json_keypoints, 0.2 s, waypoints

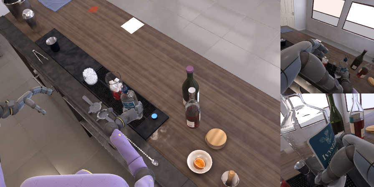R 647 -160 1185, 86 6 -51, 10 -99 5, 69, tips 13 -3 105, 26 81 107, 7 81 107. L 470 136 1538, -1 -80 -60, -100 1 0, 83, tips 17 11 104, 26 -92 107, 7 -92 107. Camera -189 -433 2472, 57 14 -81, 2 -99 -16
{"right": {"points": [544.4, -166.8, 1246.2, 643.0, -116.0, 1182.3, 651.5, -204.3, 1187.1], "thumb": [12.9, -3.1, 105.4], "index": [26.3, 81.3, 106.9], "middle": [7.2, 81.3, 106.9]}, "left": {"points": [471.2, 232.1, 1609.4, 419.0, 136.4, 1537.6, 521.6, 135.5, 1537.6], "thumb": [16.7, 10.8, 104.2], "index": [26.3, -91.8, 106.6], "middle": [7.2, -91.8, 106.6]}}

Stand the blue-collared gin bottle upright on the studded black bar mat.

{"right": {"points": [542.8, -166.7, 1244.5, 642.0, -122.9, 1181.2, 649.2, -196.8, 1185.0], "thumb": [19.4, 30.3, 105.3], "index": [26.3, 56.0, 102.9], "middle": [7.2, 67.0, 105.9]}, "left": {"points": [470.4, 232.3, 1609.5, 418.4, 136.6, 1537.6, 521.0, 135.7, 1537.7]}}
